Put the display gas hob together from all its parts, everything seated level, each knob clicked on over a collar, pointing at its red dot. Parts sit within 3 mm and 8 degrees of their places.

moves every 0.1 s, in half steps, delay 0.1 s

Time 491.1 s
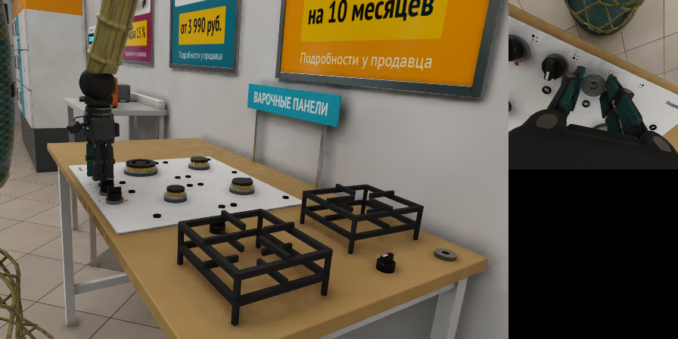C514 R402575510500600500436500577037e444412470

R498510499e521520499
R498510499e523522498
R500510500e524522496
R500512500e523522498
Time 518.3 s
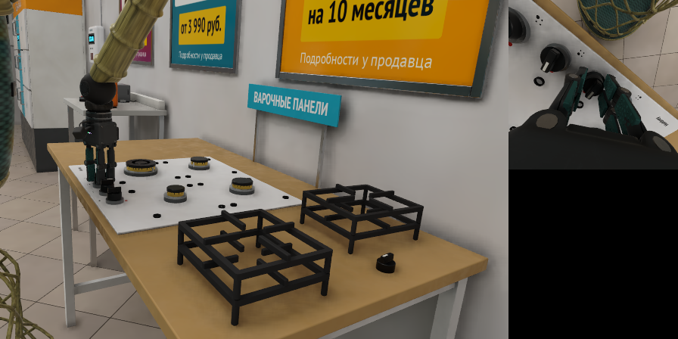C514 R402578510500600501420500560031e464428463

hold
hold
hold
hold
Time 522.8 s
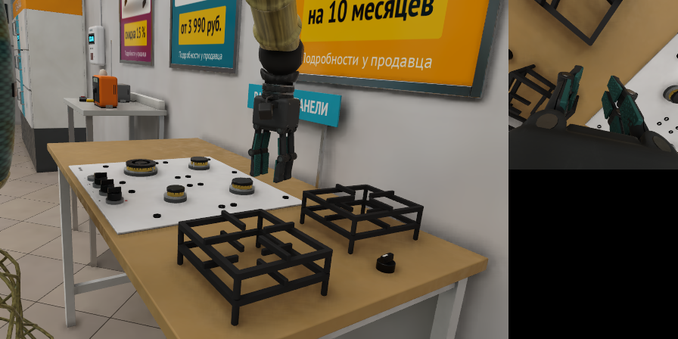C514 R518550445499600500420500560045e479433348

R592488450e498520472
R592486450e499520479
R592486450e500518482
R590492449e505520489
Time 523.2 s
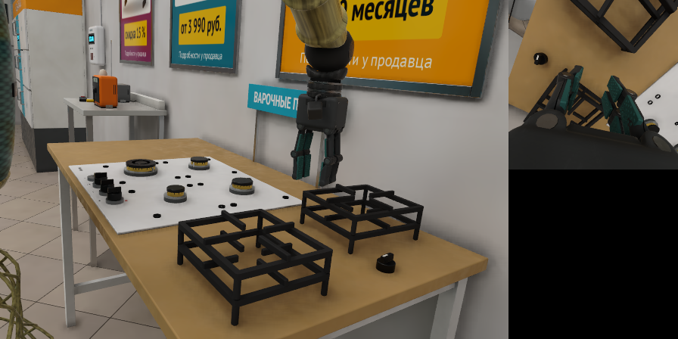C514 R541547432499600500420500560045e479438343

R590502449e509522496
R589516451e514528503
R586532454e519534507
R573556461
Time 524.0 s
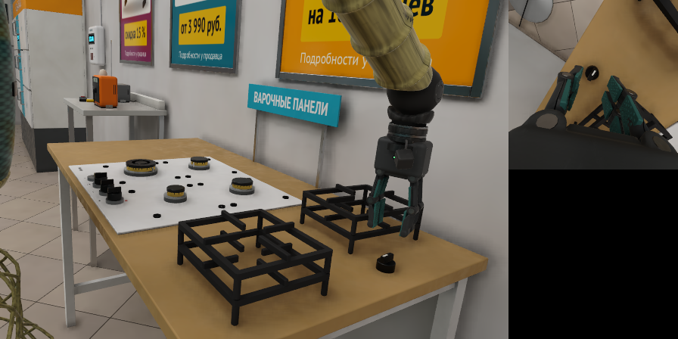C514 R568568417499600499420500560045e487453347

R499532502
R498512504
R498504504501500498500
hold
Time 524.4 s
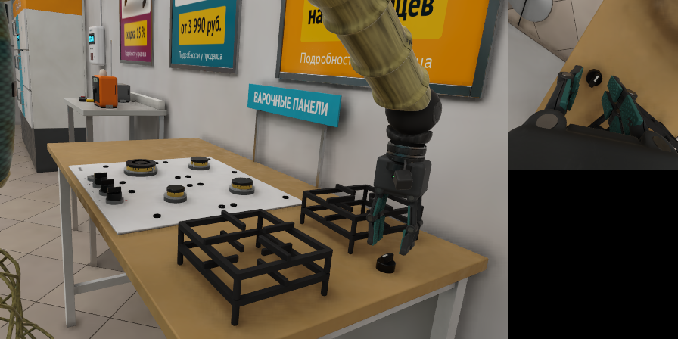C514 R568571417500600500420500560045e488455348

hold
hold
R497510501
R496524503
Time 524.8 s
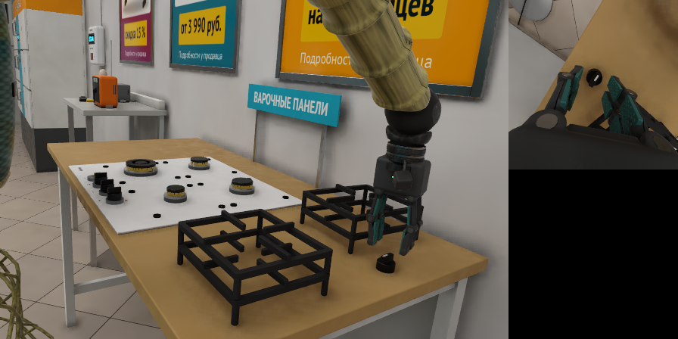C514 R568572417500600500420500560045e488456348

R498538504
R499544502
R499536502e507522504
R497520501
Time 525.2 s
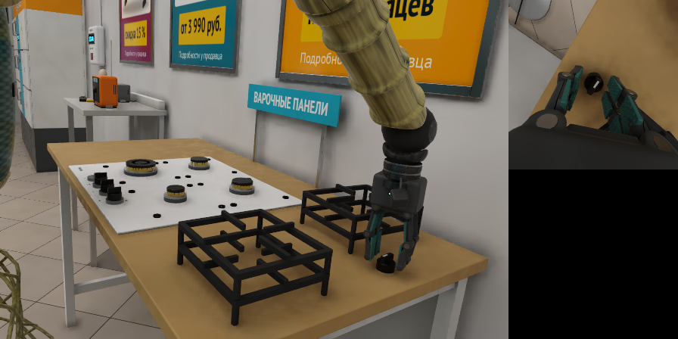C514 R567581417500600500420500560045e490460350

R497508501
R499502502
hold
hold
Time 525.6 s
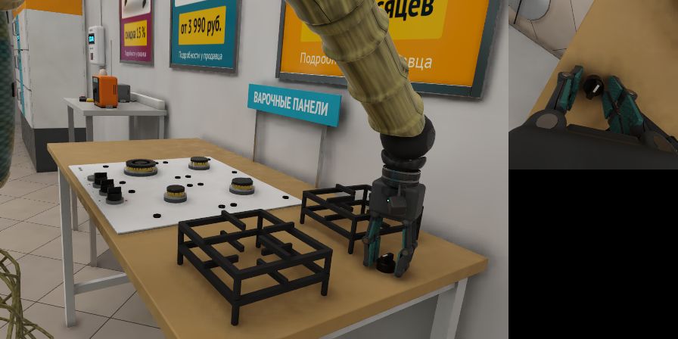C514 R567582417500600500420500560045e491461350

R497498501500500500460
R497498501500500500460
R499498502500500500460
hold
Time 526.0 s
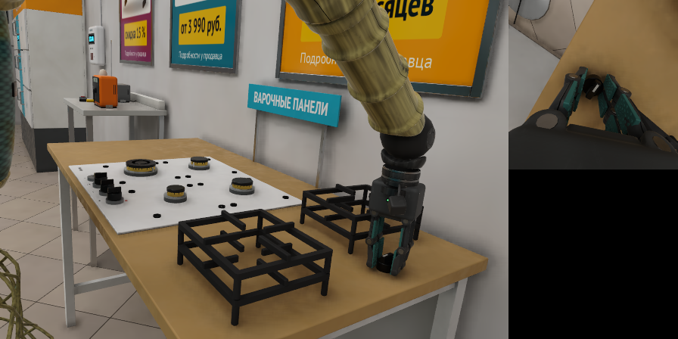C514 R567582417500600500420500560031e491460350

hold
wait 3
R500486500
R500468500
R497440501
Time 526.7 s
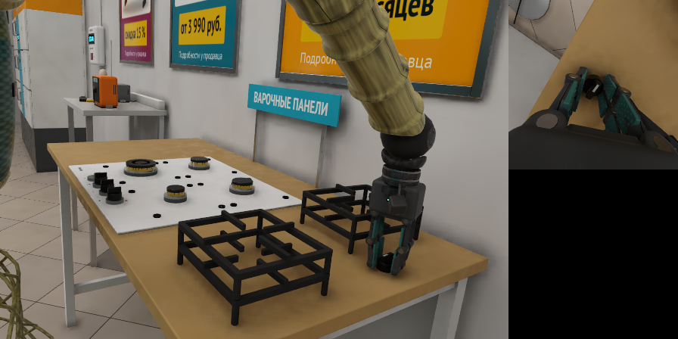C514 R568580417500600500420500560031e490459349

R494414504e482462482
R483400512500496500500e478458478
R464402522499492502500e474452480
R436426539499482502500e475454483
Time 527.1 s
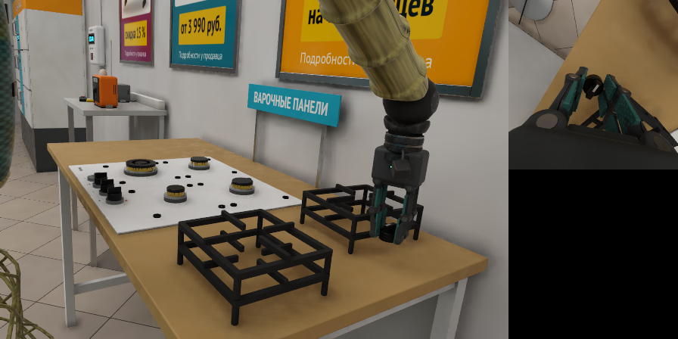C514 R565561419500600500419500559031e485449345

R412454555499470502500e481464488
R400478562499458502500e487476494
R396492564499450502500e493482501
R395504566500444500500e497488505
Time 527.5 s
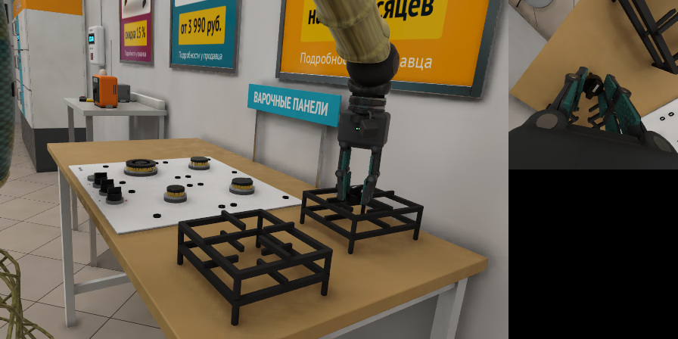C514 R543552432500600499405501531031e482443343

R395508566499440502500e503492513
R395510566501440503500e506494519
R396510564501442503500e508494524
R396512564501442503500e511494532
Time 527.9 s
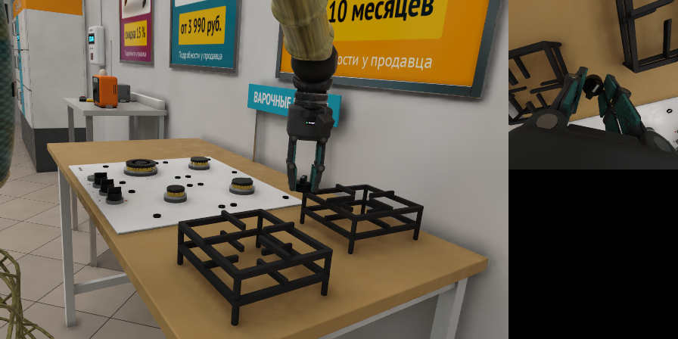C514 R523554445501600499400500492031e482440347

R396510564501440503500e513494538
R396510564500440500500e514494543
R396510564500440500500e516494553
R396512564501442503500e517494560
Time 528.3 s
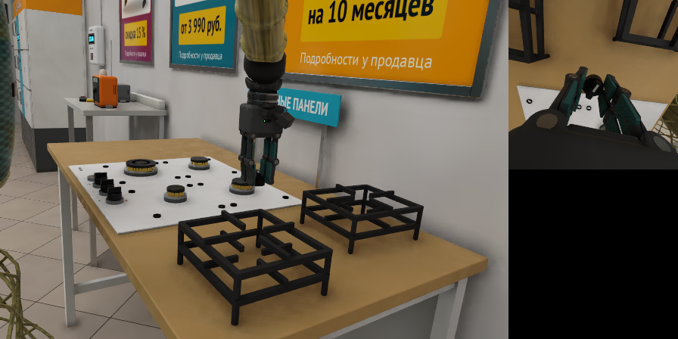C514 R497556460501600499417500444031e485438357

R396510564501442503500e516494566
R396510564501440503500e517496573
R396510564501440503500e516496580
R398510565502442501500e514498588
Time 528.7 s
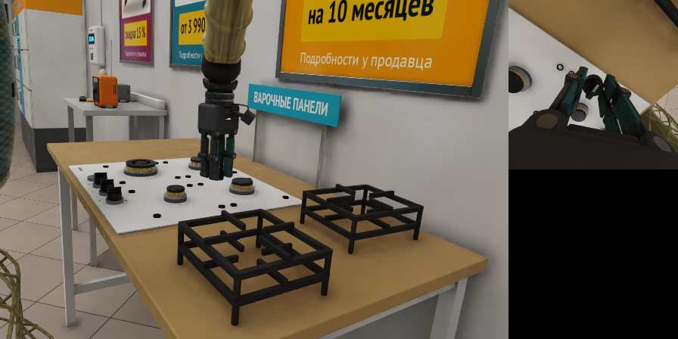C514 R477558472500600499445499416031e489437374

R398512565500442500500e513500594
R396510564499442502500e510502601
R396510564501440503500e504504603
R398510565502440501500e501506606
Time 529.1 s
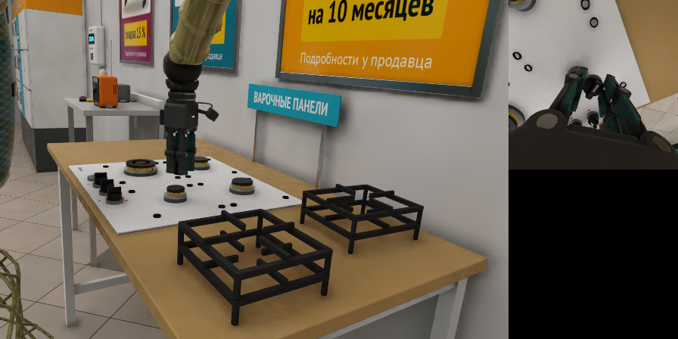C514 R455560486500600499487499401031e491436397

R398510565502442501500e496508610
R396510564501442503500e490508614
R396510564499442502500e487512616
R396512564499442502500e481518618
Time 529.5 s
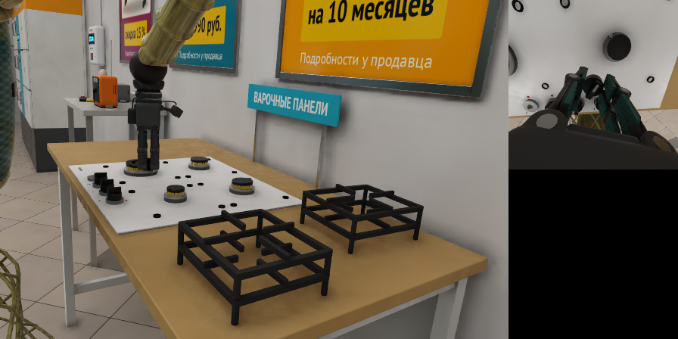C514 R432563500500600499532499405031e488438423

R399512563502444501500e474520614
R399514563502450501500e468520614
R402516563502460501500e461524613
R412520555501474503500e461524599
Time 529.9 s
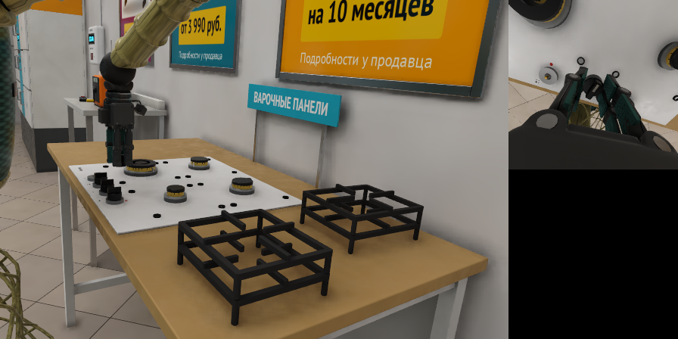C514 R409565514501600499567499425031e481442449

R426522546501484503500e465524583
R448522532e474522561
R467520521e481520542
R480518513500500500500e489516526
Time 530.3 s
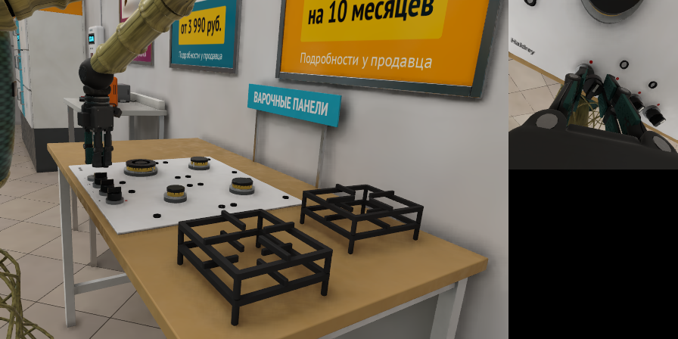C514 R395570523500600499574500433031e474447463

R487516507
R496512504
R499508502
hold
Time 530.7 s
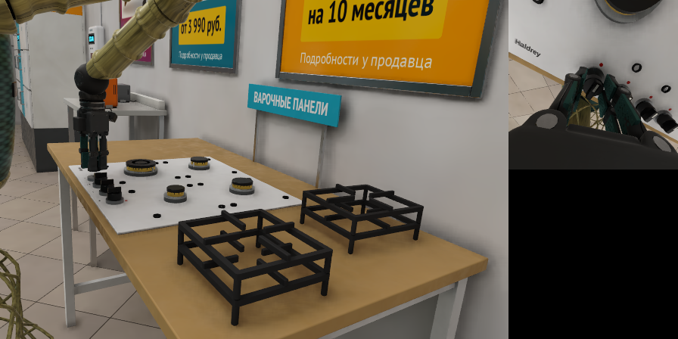C514 R393573525500600499574499433031e473449466

hold
hold
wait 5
R501504503
R503508504502498501500
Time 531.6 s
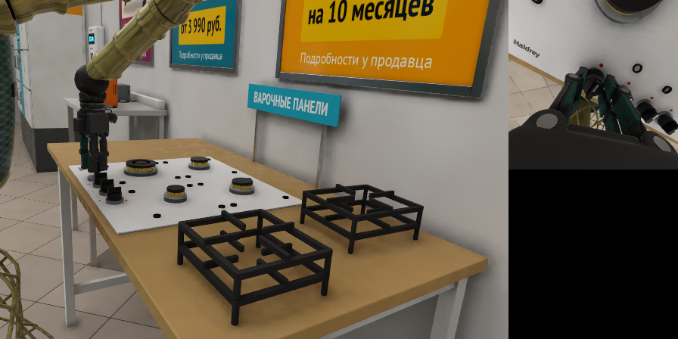C514 R393574525500600499574499433031e473449466

R501510503
R500508500
R500510500
R500510500
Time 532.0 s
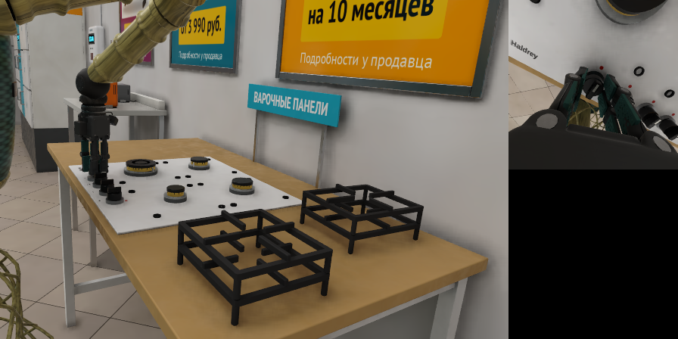C514 R393577525500600500575500434031e473450467

R500510500
R500510500
R500512500e503512504
R500516500e502516505
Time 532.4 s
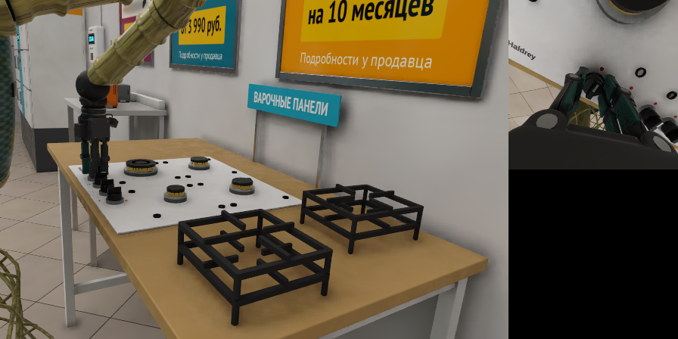C514 R393577525500600500575500434031e473451467

R500522500e501516507
R500526500e497516510
R500530500e496516512
R499498502e500498500
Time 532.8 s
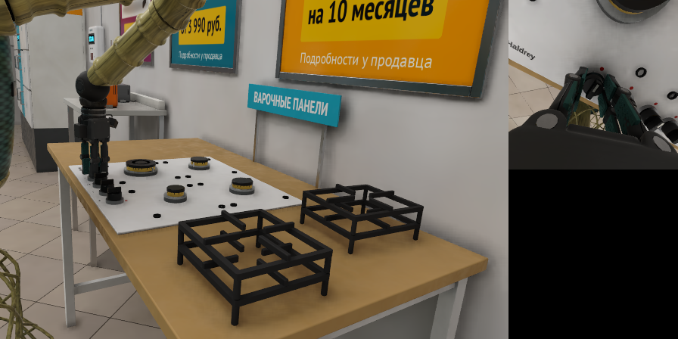C514 R393578525500600500575500433031e473451467

hold
hold
hold
hold
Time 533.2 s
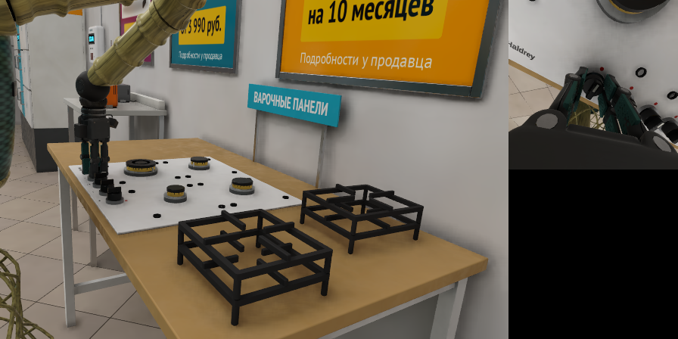C514 R393578525500600500575500434031e473451467

hold
R500498500
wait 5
R500498500501500498511
hold
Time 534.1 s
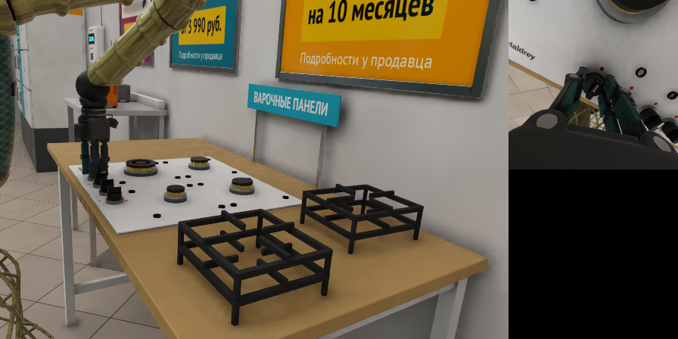C514 R393577525500600500575500433035e473451468

hold
hold
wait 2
R500488500
R501474498
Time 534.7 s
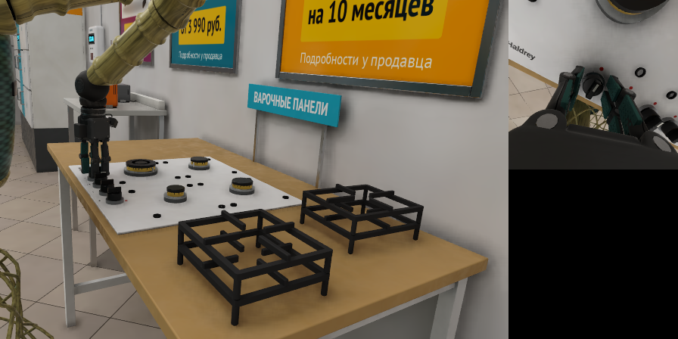C514 R393576525500600500575500434042e473450467

R511458487e508474470
R522450473500500500505e519468449
R544460448500502500500e530468428
R562474430500506500508e539472408
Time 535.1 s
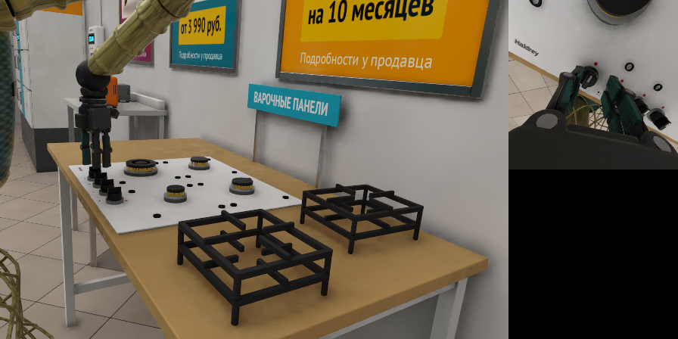C514 R397568521501600500575500433047e477443456

R570482423500512500500e542476398
R571486421497518501504e537480395
R569488420497520501500e531480393
R569488420498522499504e527482388
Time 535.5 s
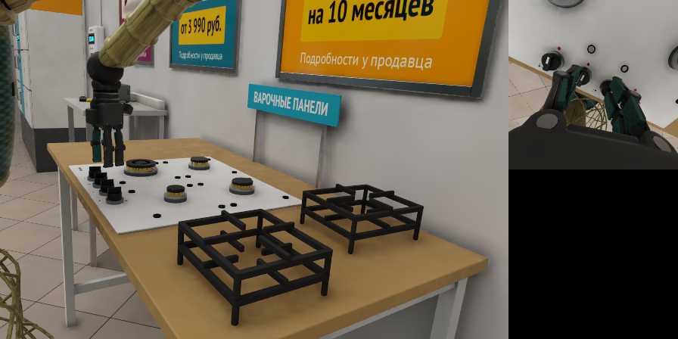C514 R414564502500600500566500425055e486438433

R571488421498524499500e522484384
R570488423498524499504e520488380
R571488421498524499500e513488377
R571488421498524499504e505490375
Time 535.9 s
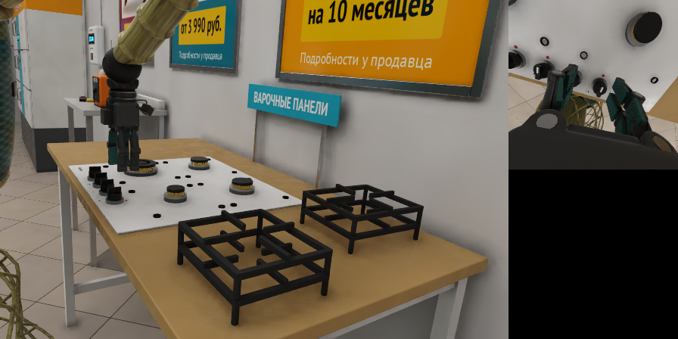C514 R428561486500600500553500415064e490436405

R570488423501524498500e497490371
R570488423499524497505e493496371
R571488421498524499500e487502370
R571488421498524499503e479504371
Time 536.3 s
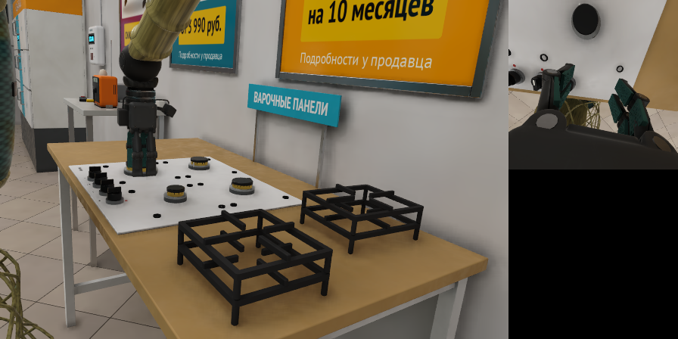C514 R443559469500600501537500407073e489435375

R571486421498524499500e473508370
R571488421498524499505e468512377
R570488423498524499500e463516381
R572488424498524499500e459520385
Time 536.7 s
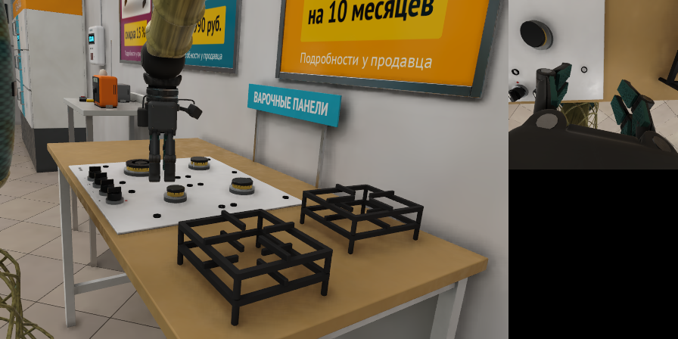C514 R460556449500600501517501401082e482439347

R572488422498524499500e454526392
R572486422498522499500e451528397
R572486422498522499500e450532403
R572488422498524499500e450536412
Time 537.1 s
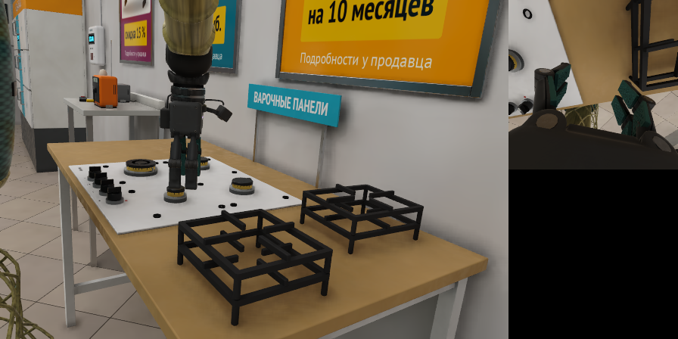C514 R474553434500600501502501400082e471446322

R571488421496524498500e451538419
R571488421496522498500e452540427
R572490422498520499500e454544435
R572492424498516499500
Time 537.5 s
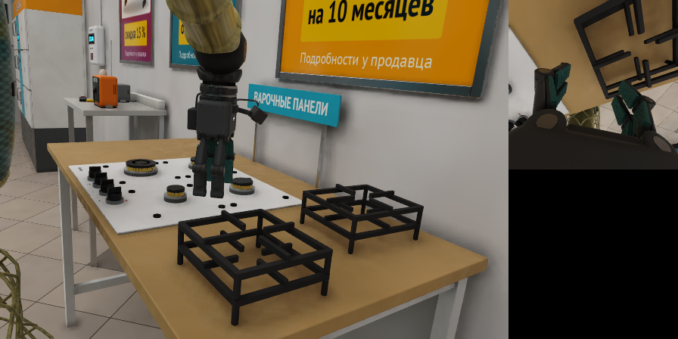C514 R491551415499600501483501401082e459456305

R564496431
R553500444497504496500
R537504462
R521508479498500499500
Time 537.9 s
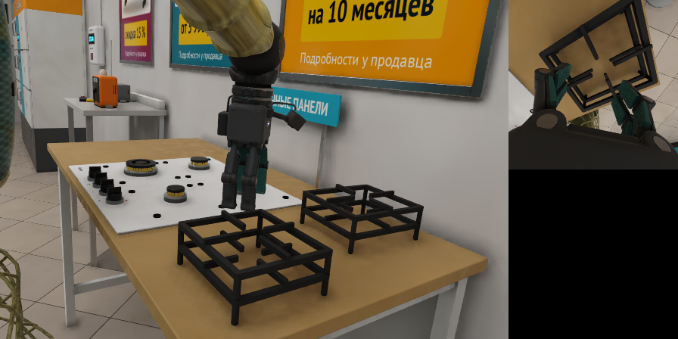C514 R503551402500600501479501402082e453463297

hold
R503500499
hold
hold
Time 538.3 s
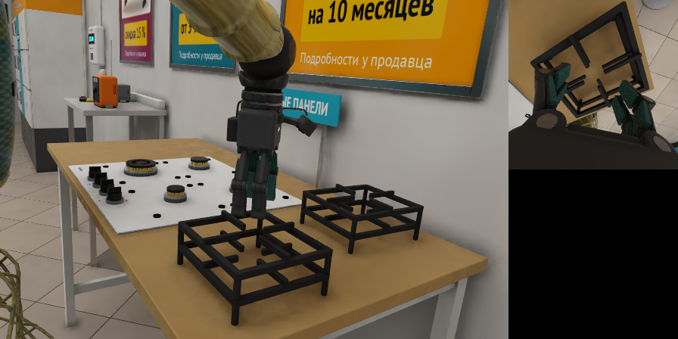C514 R504552401500600500479500402082e453463297

hold
R500512500
R500528500500502500500
R499540502e509508504
R499546502e511510505
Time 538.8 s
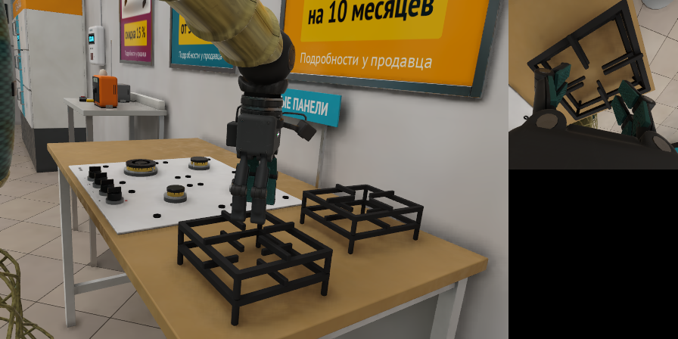C514 R504558401500600500478500402082e454464298

R499538502e509508504
R498522499
R497508501
hold
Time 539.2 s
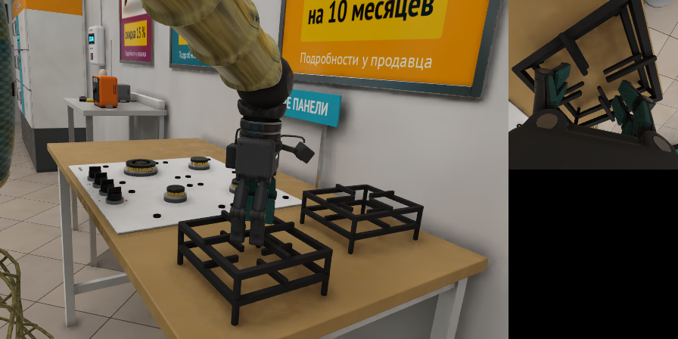C514 R504563401500600500478500402082e456465299

hold
R500500500500500500460
R500500500500500500460
R499498502500500500460
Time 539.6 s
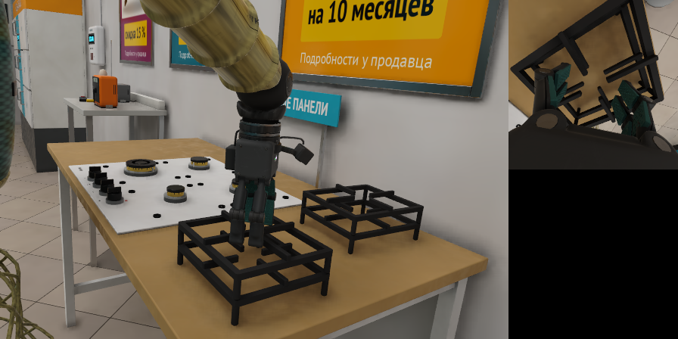C514 R504564401500600500478500402064e456465298

R499498502500500500460
R499498502500500500490
R499498502500500500490
R499498502500500500490
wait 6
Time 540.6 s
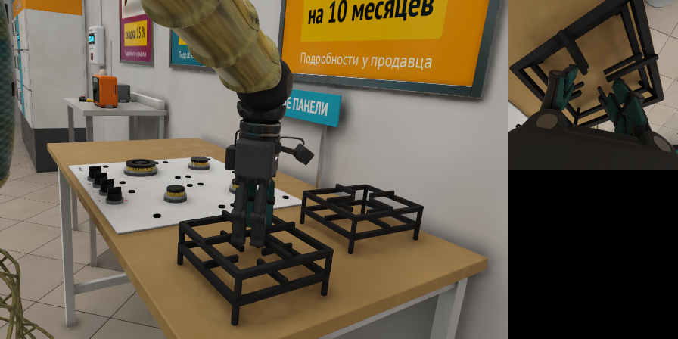C514 R504563401500600500478500402061e456465299

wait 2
R499484502
R496470507
R486462529
R471458553
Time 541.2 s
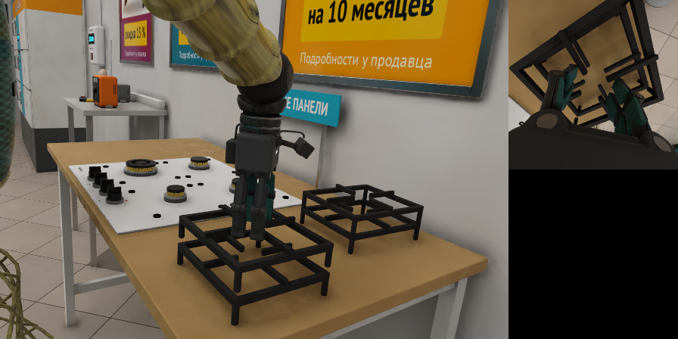C514 R503559403500600500478500403061e456463299

R461466577e539452555
R453482595e553448573
R450492600e557444587
R448492599e555448592
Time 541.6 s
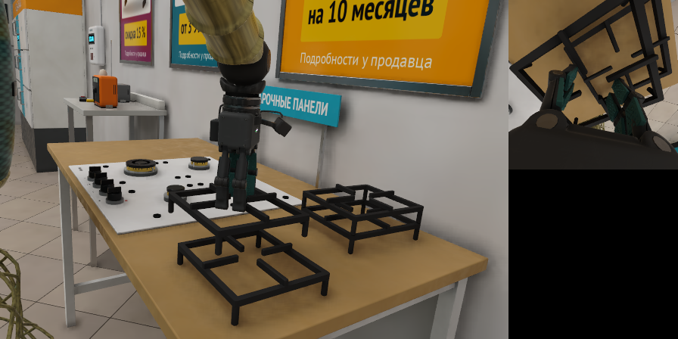C514 R492555425500600499478500403061e467451315

R449494597e553454600
R448496599e551458604
R450494600e546464608
R450494600e543468611
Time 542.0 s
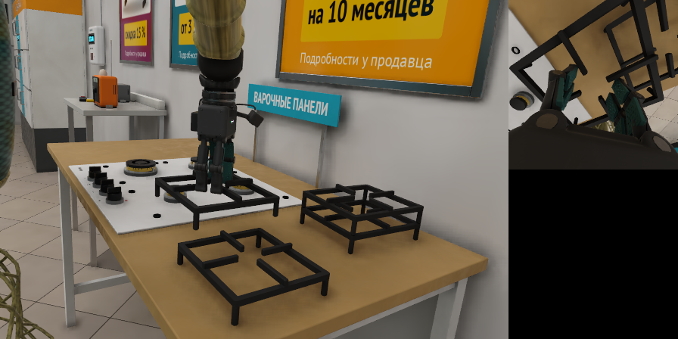C514 R482555444500600500478500403061e478441338

R448496599e538470613
R449496597e532478619
R451496598e527480616
R450500600e523484619
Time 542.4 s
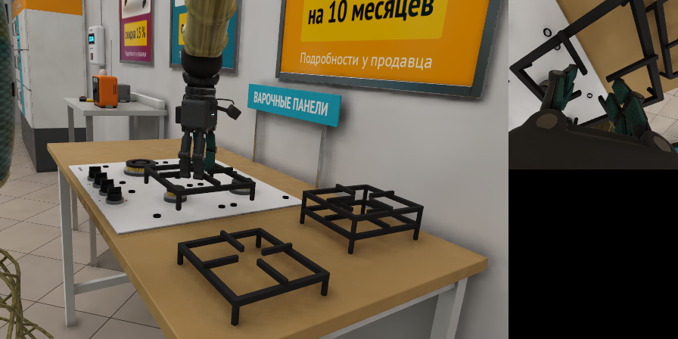C514 R471555466500600499478499403061e486435364

R451506598e519492623
R452514597e516498620
R458524584e512508609
R465532570e512518593
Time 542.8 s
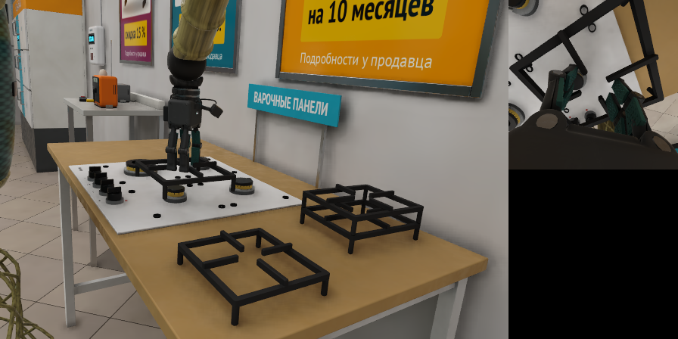C514 R459560488500600499478500402061e490434391

R477532546e509522567
R487528527e507520544
R494522513e504514524
R499514506e502512514
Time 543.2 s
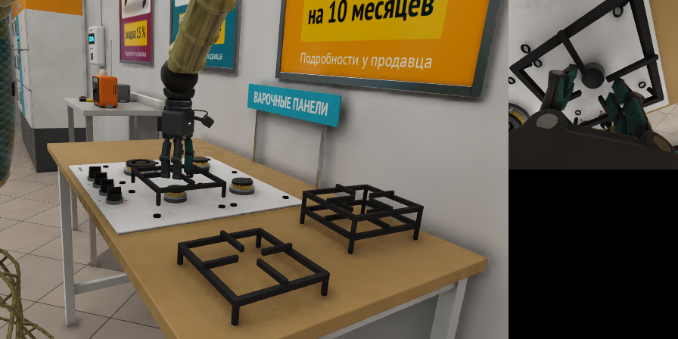C514 R457567493500600500478500402061e491439402

R499508502
R500504500
hold
hold
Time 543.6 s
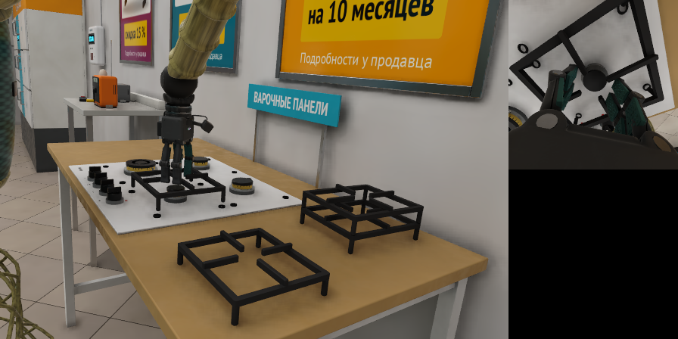C514 R457569493500600500478500402061e492440403

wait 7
R498496499
hold
hold
R500496500
hold
hold
R496498498
R496500496
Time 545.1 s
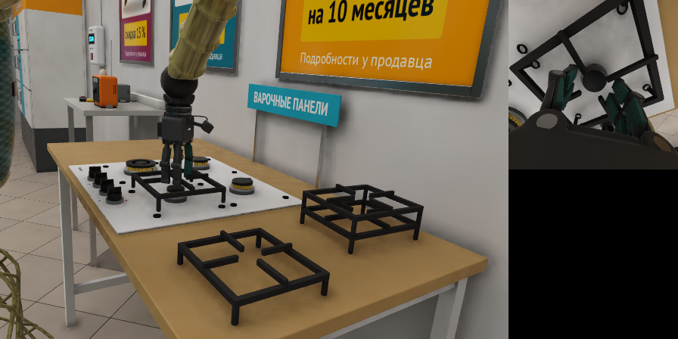C514 R457569493500600500478500402061e492440403

R497502496
R498504499
R497506501
R497506501
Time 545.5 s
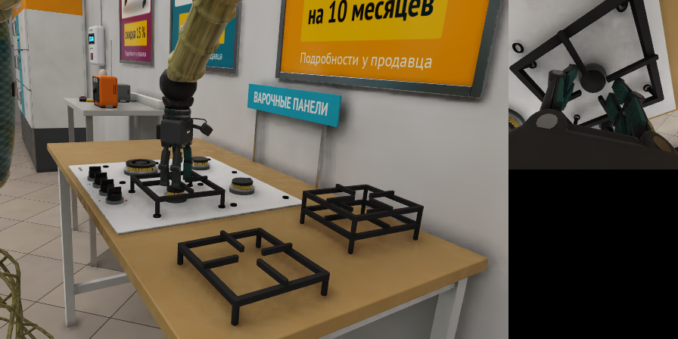C514 R456571493500600500478500402061e492441404

R498504499
R500502500
R500496500
hold
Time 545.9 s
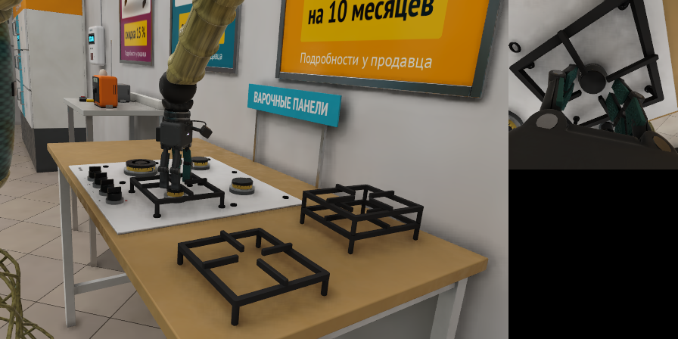C514 R456572493500600500478500402061e492441404

hold
hold
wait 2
R499500502500500500518
hold
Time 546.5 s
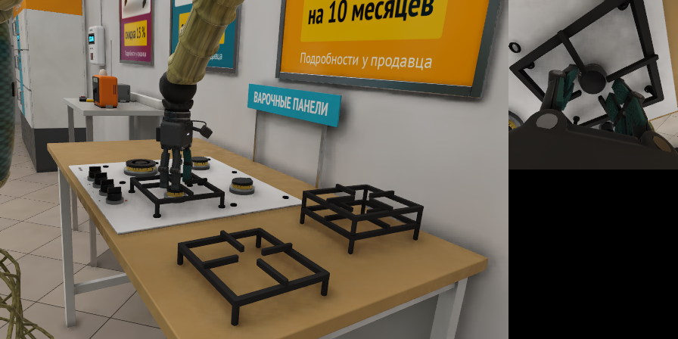C514 R456572493500600500478500402061e492441404

hold
hold
hold
hold
R498486499
